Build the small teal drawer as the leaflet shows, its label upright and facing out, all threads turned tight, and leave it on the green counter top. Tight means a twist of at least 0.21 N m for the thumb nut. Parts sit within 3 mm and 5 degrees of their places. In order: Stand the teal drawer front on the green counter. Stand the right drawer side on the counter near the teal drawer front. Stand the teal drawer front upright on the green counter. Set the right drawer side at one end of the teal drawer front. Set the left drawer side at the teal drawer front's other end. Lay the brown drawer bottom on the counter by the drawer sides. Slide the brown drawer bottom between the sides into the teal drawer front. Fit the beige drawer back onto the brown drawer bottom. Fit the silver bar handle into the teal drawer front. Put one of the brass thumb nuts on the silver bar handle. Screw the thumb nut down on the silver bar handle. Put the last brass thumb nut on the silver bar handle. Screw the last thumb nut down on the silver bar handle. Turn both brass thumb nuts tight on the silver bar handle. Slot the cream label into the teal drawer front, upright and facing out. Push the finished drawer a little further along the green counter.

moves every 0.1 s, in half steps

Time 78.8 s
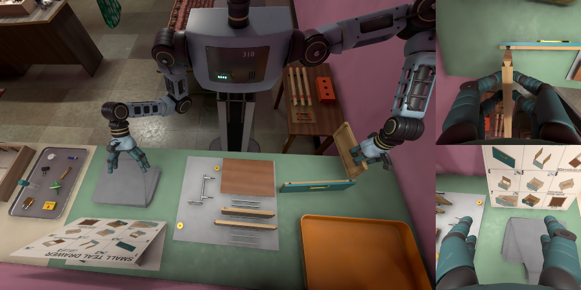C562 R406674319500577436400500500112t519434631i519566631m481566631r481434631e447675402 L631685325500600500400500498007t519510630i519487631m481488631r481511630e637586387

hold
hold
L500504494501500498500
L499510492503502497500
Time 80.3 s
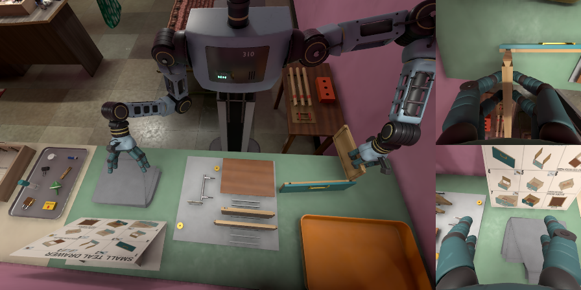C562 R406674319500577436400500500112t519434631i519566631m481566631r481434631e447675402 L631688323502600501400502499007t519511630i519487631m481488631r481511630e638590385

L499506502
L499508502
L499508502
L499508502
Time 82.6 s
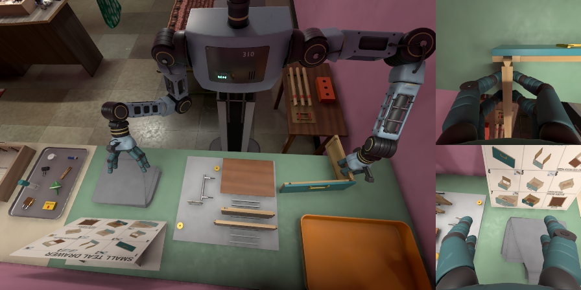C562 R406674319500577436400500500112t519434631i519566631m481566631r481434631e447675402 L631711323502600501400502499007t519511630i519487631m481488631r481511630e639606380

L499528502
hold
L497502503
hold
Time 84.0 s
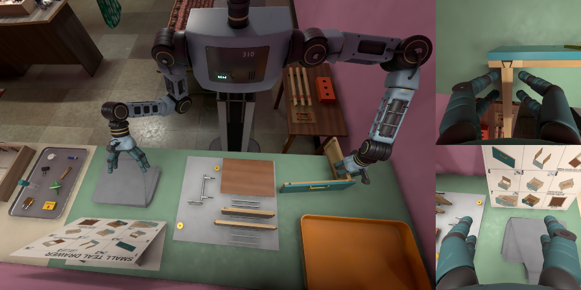C562 R406674319500577436400500500112t519434631i519566631m481566631r481434631e447675402 L631715323503600501400503499031t519523631i519476631m481476631r481522631e639609379

hold
Lm500501500
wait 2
L499484502
L499458502
L499430502
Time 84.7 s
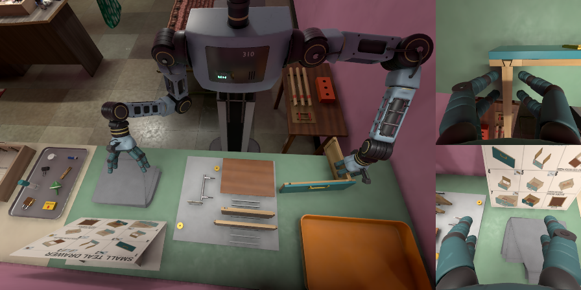C562 R406674319500577436400500500112t519434631i519566631m481566631r481434631e447675402 L631713323503600501400503499030t519523631i519477631m481477631r481523631e639607379

L499408502
L492410501499510502500
L480426496500528500500
L465452489502548501500
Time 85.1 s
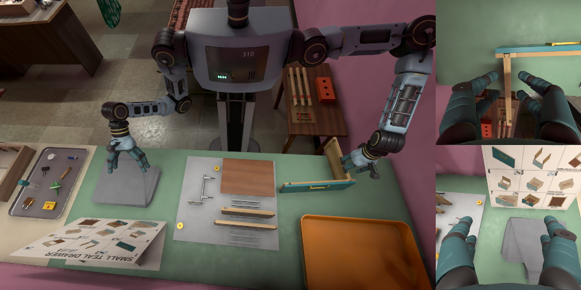C562 R405674319500577436400500500112t519434631i519566631m481566631r481434631e447675402 L630699323503600500400503504030t519523631i519477631m481477631r481523631e639597382

L453472481502566501500
L444488479502578501500
L441492477500584500500
L438496477499586502500
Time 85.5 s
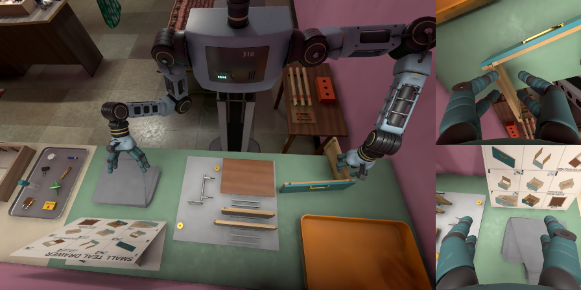C562 R406674319500577436400500500112t519434631i519566631m481566631r481434631e447675401 L622696319503600500410502544030t519523631i519477631m481477631r481523631e639599381

L438496477499586502500
L440496475499586502500
L440496475500586500500
L440494475500586500500
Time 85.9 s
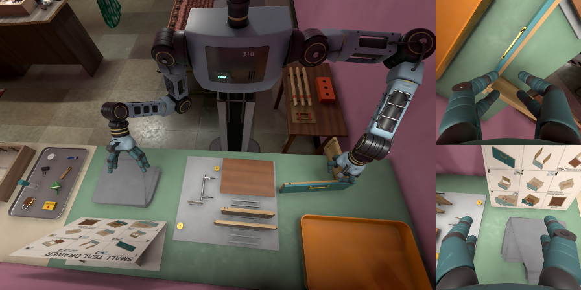C562 R405674319500577436400500500112t519434631i519566631m481566631r481434631e447675402 L613695315502600499437502578030t519523631i519477631m481477631r481523631e639607378

L440494475500586500500
L438494477500586500500
L438496477500586500500
L438496477500586500500
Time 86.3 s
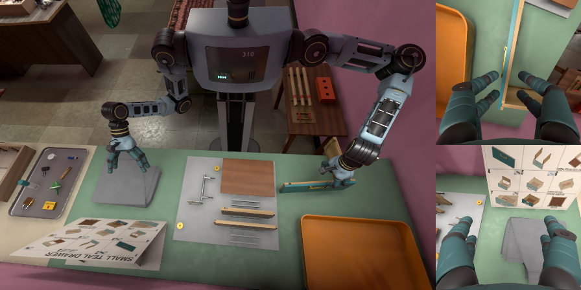C562 R405674319500577436400500500112t519434631i519566631m481566631r481434631e447675402 L602695310501600498488502599030t519523631i519477631m481477631r481523631e638616374

L440496478500586500500e482548469
L440496475500586500500
L440496475500586500500
L440496475500586500500
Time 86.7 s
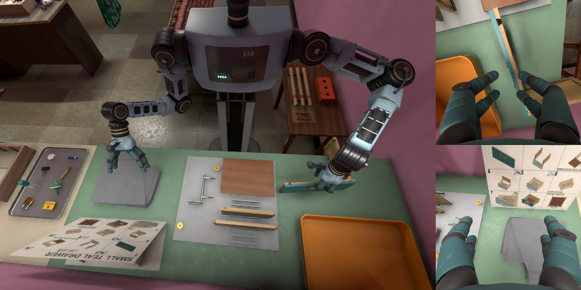C562 R405674319500577436400500500112t519434631i519566631m481566631r481434631e447675402 L592694306500600499536501593030t519523631i519477631m481477631r481523631e634624369

L440494475500588500500
L450494482500572500500
L468496489500546500500
hold
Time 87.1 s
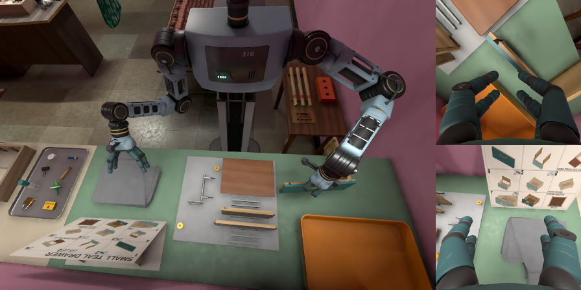C562 R405674319500577436400500500112t519434631i519566631m481566631r481434631e447675402 L584694303500600499569501572030t519523631i519477631m481477631r481523631e630630364

hold
hold
hold
L481498495500526500500
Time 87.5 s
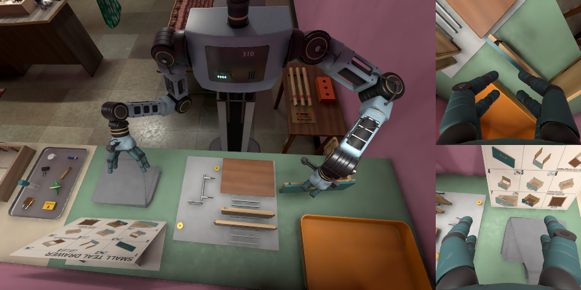C562 R405674319500577436400500500112t519434631i519566631m481566631r481434631e447675402 L583694302500600499573501568030t519523631i519477631m481477631r481523631e630631363

L462498486500554500500
L446496478500576500500
L440496475500584500500
L438494477500586500500
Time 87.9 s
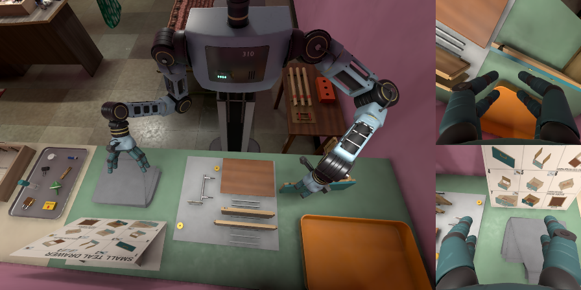C562 R405674319500577436400500500112t519434631i519566631m481566631r481434631e447675402 L576693299499600499592501538030t519523631i519477631m481477631r481523631e626634358

L438494477500586500500
L440494478500588500500
L441496477500588500500
L440496475499586502500
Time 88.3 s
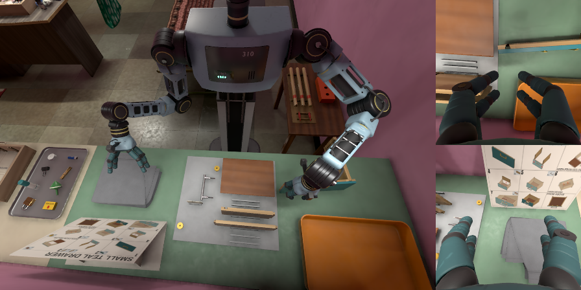C562 R405674319500577436400500500112t519434631i519566631m481566631r481434631e447675402 L566693295499600501599501489030t519523631i519477631m481477631r481523631e619637351

L440496475499586502500
L440494475497586500500
L441494477498586499500
L440494478498586499500
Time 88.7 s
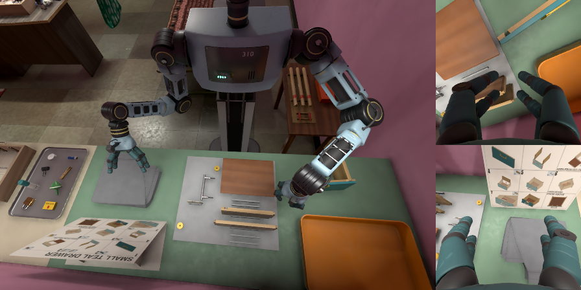C562 R405674319500577436400500500112t519434631i519566631m481566631r481434631e447675402 L556692290499600501583501444030t519523631i519477631m481477631r481523631e611638344

L440494478500586500500
L440496475499586502500
L440496475499586502500
L441496477499586502500
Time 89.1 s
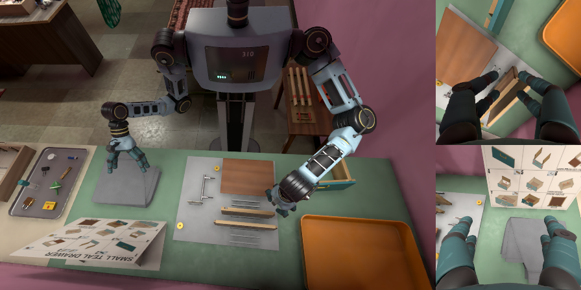C562 R405674319500577436400500500112t519434631i519566631m481566631r481434631e447675402 L547692287500600501551501414030t519523631i519477631m481477631r481523631e603637337

L441496477497586500500
L446504481498580499500
L453516481498570499500
L469542490500548500500
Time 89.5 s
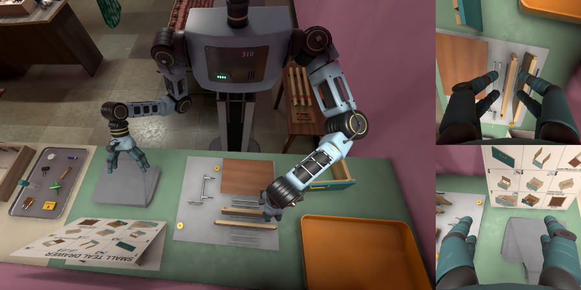C562 R405674319500577436400500500112t519434631i519566631m481566631r481434631e447675402 L538692283500600501506501400030t519523631i519477631m481477631r481523631e594636332

L484560494
L494552500
L500530503
hold
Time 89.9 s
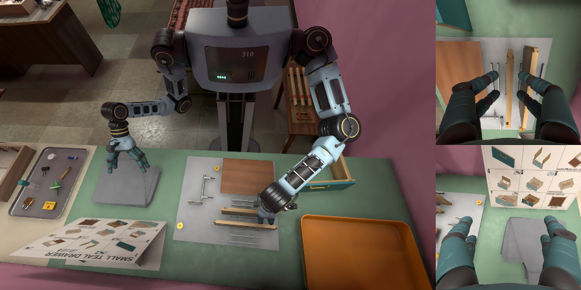C562 R405674319500577436400500500112t519434631i519566631m481566631r481434631e447675402 L535700281500600501490501401030t519523631i519477631m481477631r481523631e591638332

hold
L502500501
hold
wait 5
L503498503
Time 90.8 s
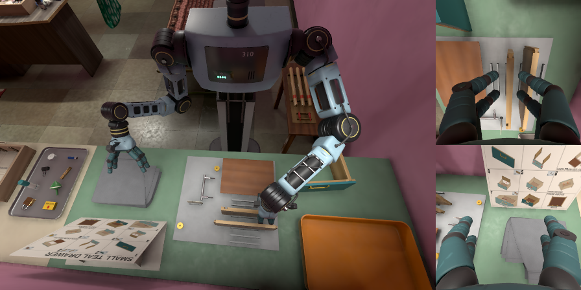C562 R405674319500577436400500500112t519434631i519566631m481566631r481434631e447675402 L535701281500600501490501400030t519523631i519477631m481477631r481523631e591639333

hold
hold
hold
L500516500
L500532497499502502500
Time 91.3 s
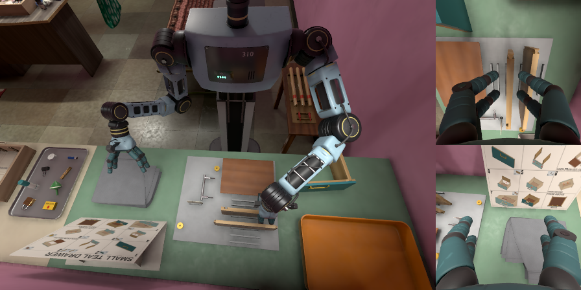C562 R405674319500577436400500500112t519434631i519566631m481566631r481434631e447675402 L535701281500600501490501400030t519523631i519477631m481477631r481523631e591639333

L500544497
L500546497
L500544500
L502540501
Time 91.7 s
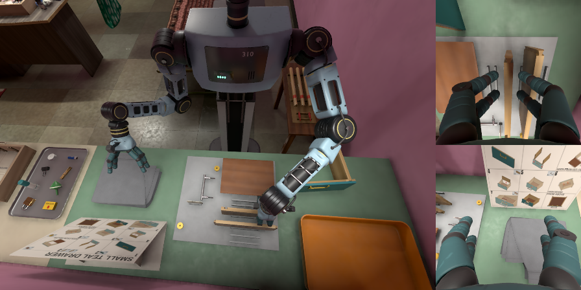C562 R405674319500577436400500500112t519434631i519566631m481566631r481434631e447675402 L535709280500600501489501401030t519523631i519477631m481477631r481523631e589641333

L502526501
hold
hold
hold
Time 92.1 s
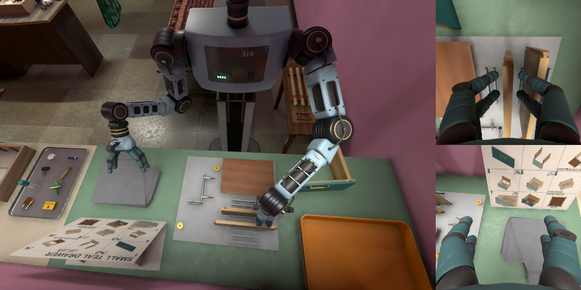C562 R405674319500577436400500500112t519434631i519566631m481566631r481434631e447675402 L535712280500600501489500401030t519523631i519477631m481477631r481523631e588642334

hold
Lt500495500i500506499m500505500r500496500
hold
Lt500495500i500506500m500505500r500496500
Lt500495500i500505500m500505500r500496500
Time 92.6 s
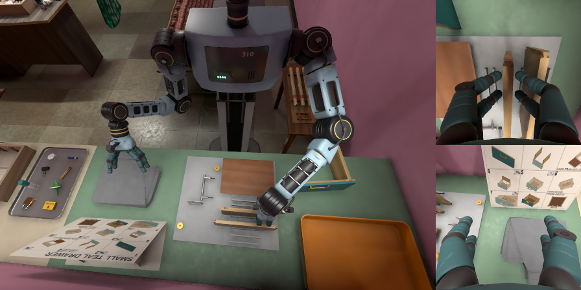C562 R405674319500577436400500500112t519434631i519566631m481566631r481434631e447675402 L535712280500600501489500401019t519518631i519482631m481482631r481519631e588642334

Lt500496500i500504500m500505500r500496500
Lt500495500i500505500m500505500r500496500
Lt500495500i500505500m500505500r500496500
Lt500498500m500505500r500496500
Lt500501500i500499500m500500499r500496501
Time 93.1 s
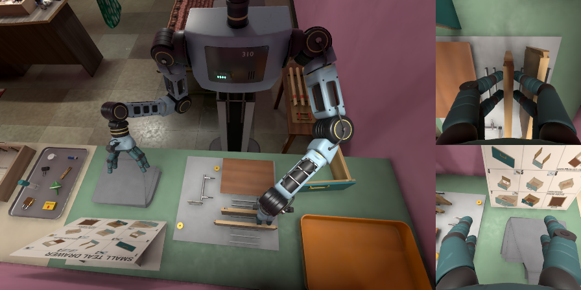C562 R405674319500577436400500500112t519434631i519566631m481566631r481434631e447675402 L535712280500600500489500401011t519514632i519486632m481487632r481514631e588642334

Lt500494498i500508497m500508497r500494498
Lt500483492i500523488m500523488r500479489
Lt500475486i500536477m500536477r500467478
L500488503t500474485i500538474m500538474r500465476
L500468503
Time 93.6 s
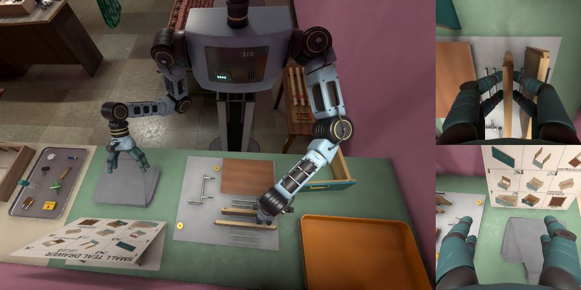C562 R405674319500577436400500500112t519434631i519566631m481566631r481434631e447675402 L535712280500600501489501401007t519511630i519488631m481488631r481512630e588642334

L502440501e515476489
L502412501
L502390501t500476486
L500378503
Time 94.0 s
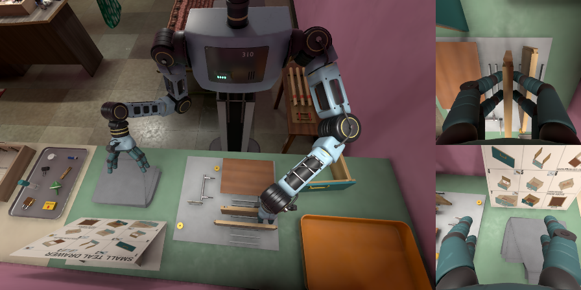C562 R405674319500577436400500500112t519434631i519566631m481566631r481434631e447675402 L535703280500600500489500401007t519511630i519488631m481488631r481512630e592638332

L500370503
L500368503
L502376501
L500394503
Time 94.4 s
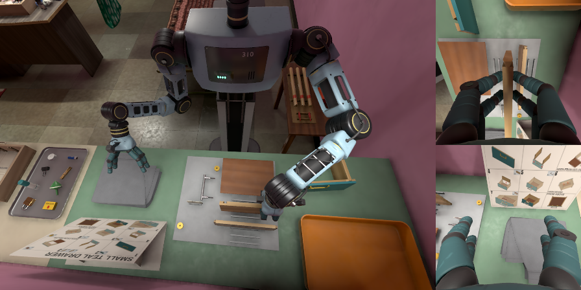C562 R405674319500577436400500500112t519434631i519566631m481566631r481434631e447675402 L535680280500600500489500401007t519511630i519488631m481488631r481512630e594631330

L500422503
L500454503
hold
hold
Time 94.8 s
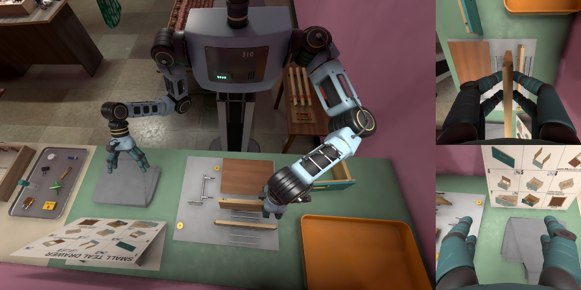C562 R405674319500577436400500500112t519434631i519566631m481566631r481434631e447675402 L535670281500600500489500401007t519511630i519488631m481488631r481512630e594627328

L502498501
hold
L502498501500498500500
L503498505500490500500
L505498509500476500500
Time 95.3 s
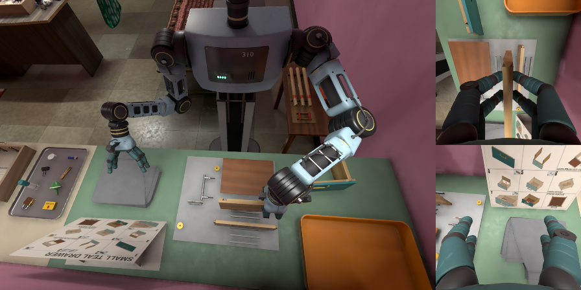C562 R405674319500577436400500500112t519434631i519566631m481566631r481434631e447675402 L535670280500600501491501400007t519511630i519488631m481488631r481512630e594627328

L510500516500458500500
L515500520499442502500
L519500524499430502500
L519500527500422503500
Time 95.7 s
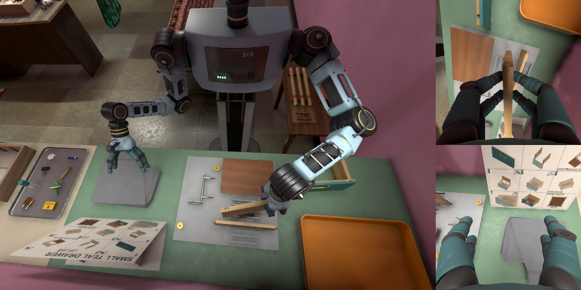C562 R405674319500577436400500500112t519434631i519566631m481566631r481434631e447675402 L537670283500600500520500402007t519511630i519488631m481488631r481512630e596629330

L521500528502416501500
L521500528502414501500e524510515
L521502528502414501500e524506515
L521500528500414500500e529492512
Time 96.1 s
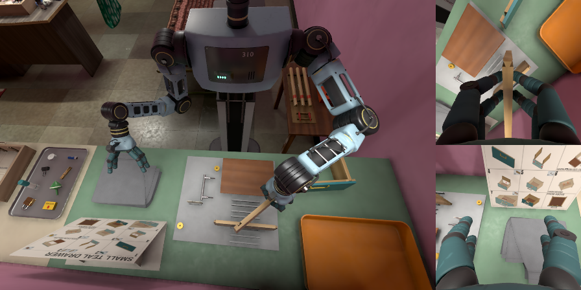C562 R405674319500577436400500500112t519434631i519566631m481566631r481434631e447675402 L540670287499600500563500422007t519511630i519488631m481488631r481512630e600631333

L520500530500414500500e528494513
L521500531500412500500e527498515
L521502528502412501500
L521502528502414501500
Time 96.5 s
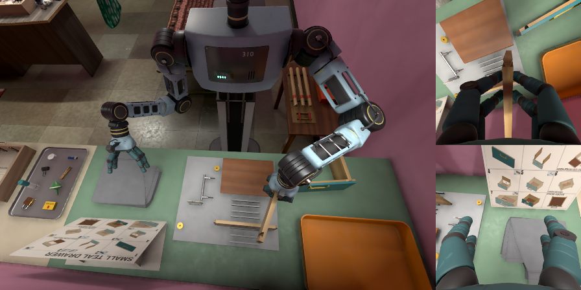C562 R405674319500577436400500500112t519434631i519566631m481566631r481434631e447674402 L544671292499600500592500462007t519511630i519488631m481488631r481512630e605631335

L521500528502414501500
L521500528500414500500t500477487r500465475
L521500528500414500500e527494515
L521500528500414500500e527490515
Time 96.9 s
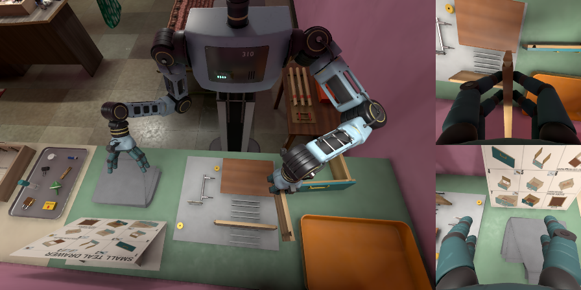C562 R405674319500577436400500500112t519434631i519566631m481566631r481434631e447675402 L547671296499600500599501510007t519511630i519488631m481488631r481512630e609633339

L521500528500412500500e526492516
L520500530500412500500e521500518
L520500530500414500500
L520502530500414500500
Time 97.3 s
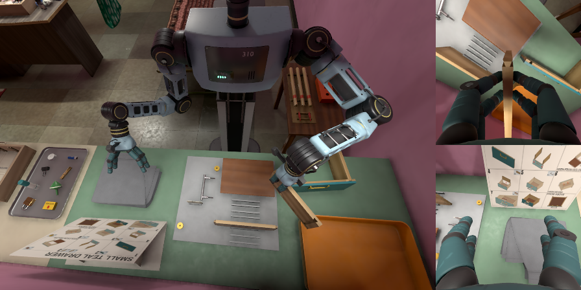C562 R405674319500577436400500500112t519434631i519566631m481566631r481434631e447675402 L550672300499600499586501551007t519511630i519488631m481488631r481512630e613632342

L521500528500414500500
L521500528500412500500
L519500527500414500500
L519500527500418500500
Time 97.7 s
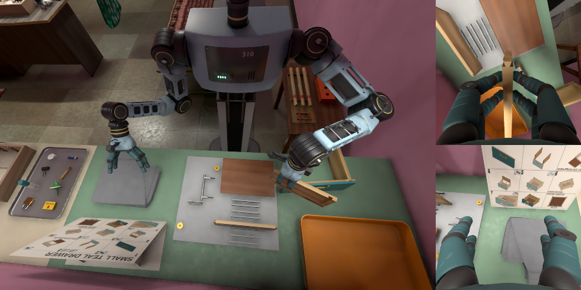C562 R405674319500577436400500500112t519434631i519566631m481566631r481434631e447675402 L554672305499600499545501589007t519511630i519488631m481488631r481512630e617633346

L513500519500442500500
L508500512501468498500
hold
hold
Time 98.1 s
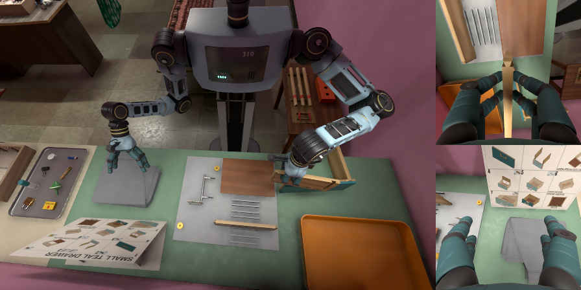C562 R405674319500577436400500500112t519434631i519566631m481566631r481434631e447675402 L555672307499600499522501598007t519511630i519488631m481488631r481512630e618634348

hold
L499496502498500499500
hold
hold
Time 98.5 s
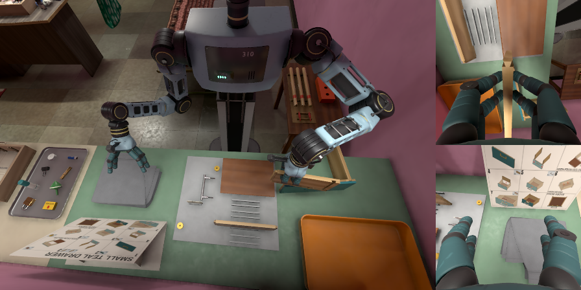C562 R405674319500577436400500500112t519434631i519566631m481566631r481434631e447675402 L555672307500600499521501598007t519511630i519488631m481488631r481512630e618634348

L500498503
L504500508500486500500
L510500516500458500500
L515500523498434499500
L519500527498420499500
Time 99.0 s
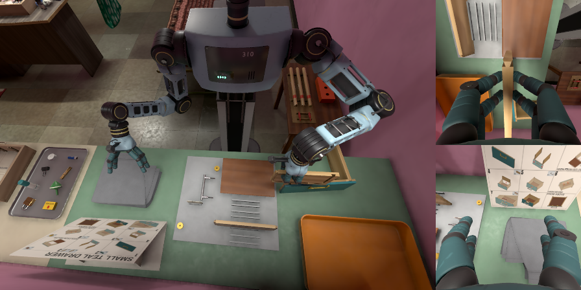C562 R405674319500577436400500500112t519434631i519566631m481566631r481434631e447675402 L556672309500600499503501600007t519511630i519488631m481488631r481512630e619634349

L521500528500414497500
L521500528500414500500
L518500528500414500500t499477488i500538473
L518502528500414500500
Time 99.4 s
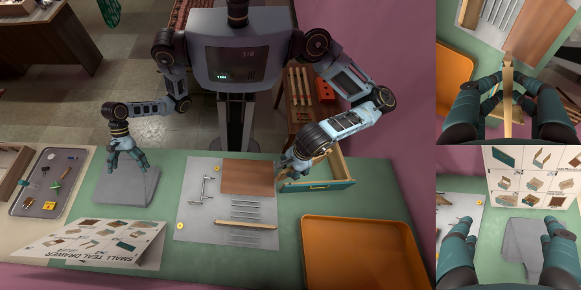C562 R405674319500577436400500500112t519434631i519566631m481566631r481434631e447675402 L560673313500600499456501590007t519511630i519488631m481488631r481512630e623634353

L520500530501414498500e520492522
L521500528501414498500
L521500528501414498500
L520500530501414498500
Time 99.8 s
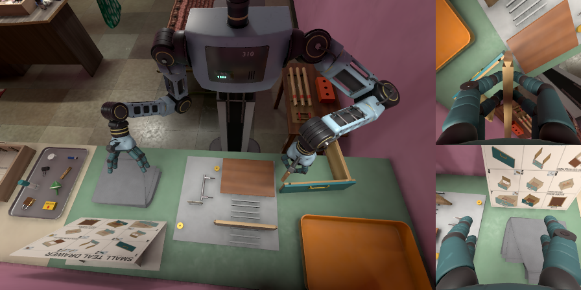C562 R405674319500577436400500500112t519434631i519566631m481566631r481434631e447675402 L563673317501600499422501563007t518511630i519488631m481488631r481512630e626633357

L519500527501414498500
L518502528500416500500
L516510524500426500500
L512528520500442500500
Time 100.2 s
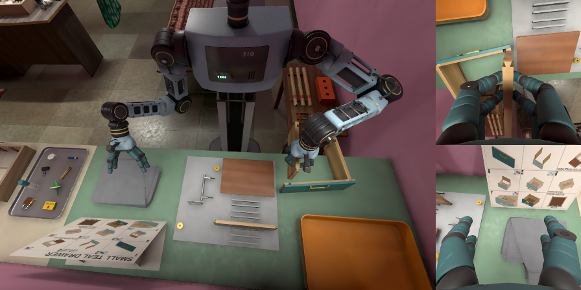C562 R405674319500577436400500500112t519434631i519566631m481566631r481434631e447675402 L566674321501600500402501519007t518511630i519488631m481488631r481512630e629631362

L510546513501462498500
L505562507
L502558504
L500538503
